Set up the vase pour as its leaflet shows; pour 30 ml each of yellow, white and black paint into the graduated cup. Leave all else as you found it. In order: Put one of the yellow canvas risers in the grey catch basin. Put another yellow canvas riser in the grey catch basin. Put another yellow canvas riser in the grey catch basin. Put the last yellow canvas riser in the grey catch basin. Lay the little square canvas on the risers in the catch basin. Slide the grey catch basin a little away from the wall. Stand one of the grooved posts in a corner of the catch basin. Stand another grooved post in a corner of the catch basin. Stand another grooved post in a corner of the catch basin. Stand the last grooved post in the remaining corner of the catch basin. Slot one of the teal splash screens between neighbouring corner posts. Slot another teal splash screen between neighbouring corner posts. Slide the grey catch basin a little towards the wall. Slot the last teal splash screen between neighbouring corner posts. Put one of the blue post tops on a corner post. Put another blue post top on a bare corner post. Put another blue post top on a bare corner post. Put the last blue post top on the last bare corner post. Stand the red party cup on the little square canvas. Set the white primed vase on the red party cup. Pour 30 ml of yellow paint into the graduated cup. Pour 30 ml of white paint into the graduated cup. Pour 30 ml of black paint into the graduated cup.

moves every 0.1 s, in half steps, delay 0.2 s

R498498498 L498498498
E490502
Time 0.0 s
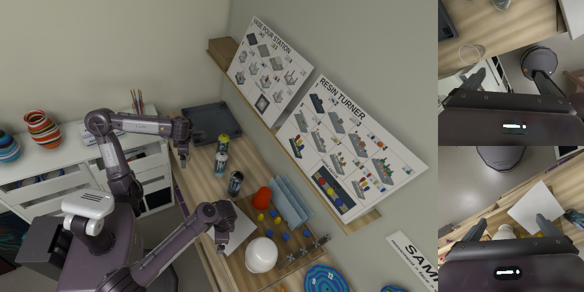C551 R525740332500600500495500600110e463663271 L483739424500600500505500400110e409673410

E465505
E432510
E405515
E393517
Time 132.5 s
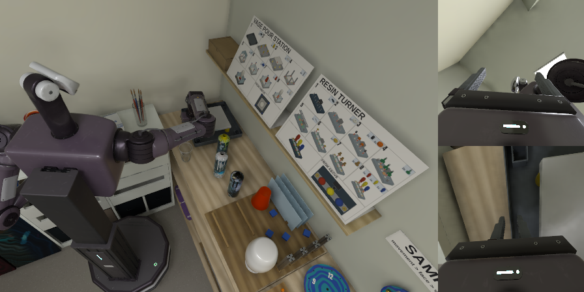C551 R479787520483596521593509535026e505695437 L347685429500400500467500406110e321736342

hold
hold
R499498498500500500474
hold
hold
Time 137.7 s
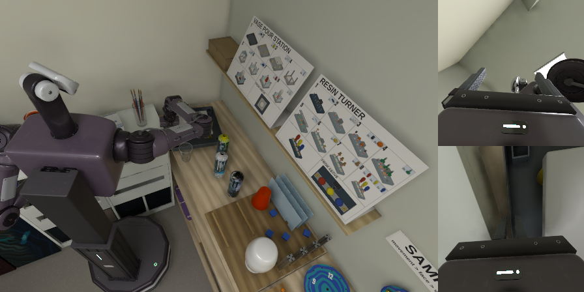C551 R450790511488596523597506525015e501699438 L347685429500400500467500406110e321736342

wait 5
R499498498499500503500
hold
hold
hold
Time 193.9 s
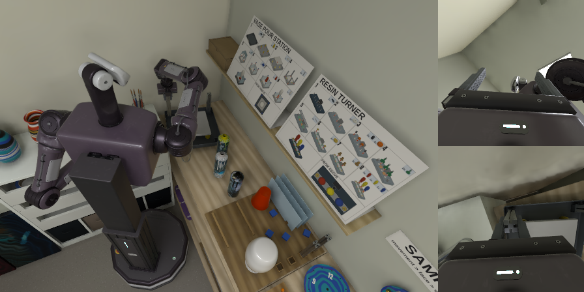C551 R447757545494597525597500525024e492663470 L384685448500400500458500409110e350735364

R501520497
R501520497
R502520496
R502520496
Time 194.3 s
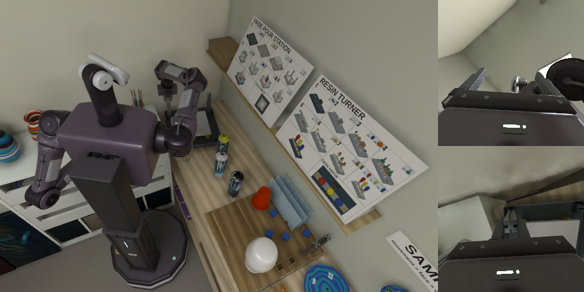C551 R447759545494597525597500525024e491664471 L384685448500400500458500409110e350735364

R501520497
R501520497
R501524497
R501530497
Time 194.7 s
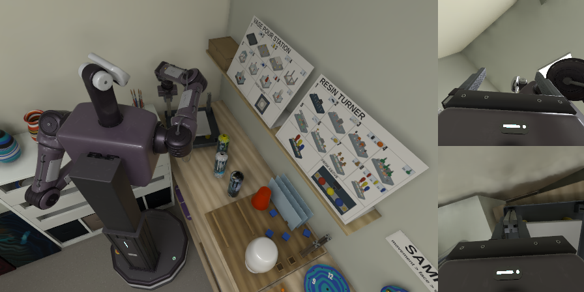C551 R447760545494597525597500525024e491665471 L384685447500400500458500409110e350735364

R502534496
hold
R501500502500500500500
R501498497497500499500
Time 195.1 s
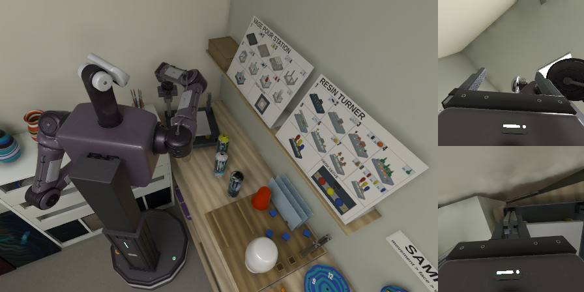C551 R447762545494596526597500525024e491666471 L384685448500400500458500409110e351735365

hold
R501498494
hold
hold
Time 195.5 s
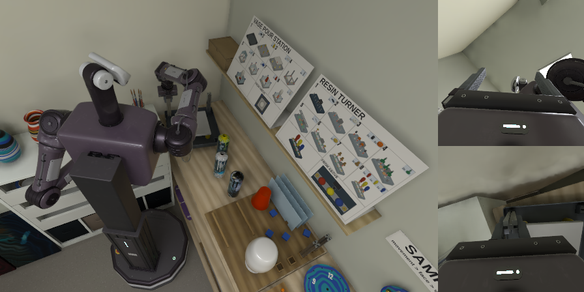C551 R447762546494597525597500525024e491666471 L384685448500400500458500409110e350735364

R502498496500500500522
R503498493
R503498493497500499500
hold
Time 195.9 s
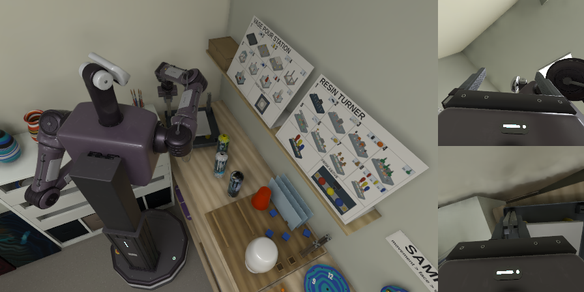C551 R447762546494596525597500525024e491666471 L384685448500400500458500409110e350735364

hold
hold
hold
hold
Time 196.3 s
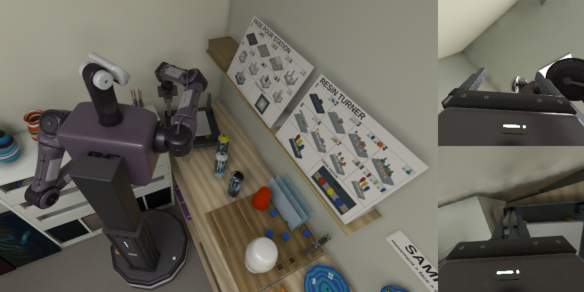C551 R447762546494597525597500525024e492666471 L384685448500400500458500409110e350735364

hold
hold
hold
hold
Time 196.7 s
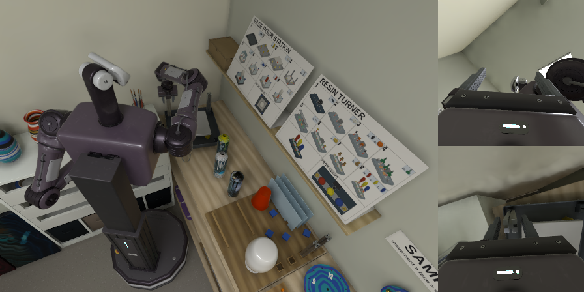C551 R447761545494597524597500525046e491666471 L384685448500400500458500409110e350735364

hold
R504484481
R511468463
R525454449503504501500
R539446437506506501500
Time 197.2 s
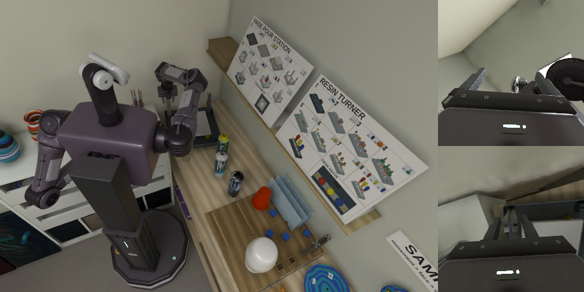C551 R447761544494597524597500525046e493665470 L384685448500400500458500409110e350735364

R554442431507508500500
R567440427509510499500
R568440426510512500500
R567442427510512500500e578464434
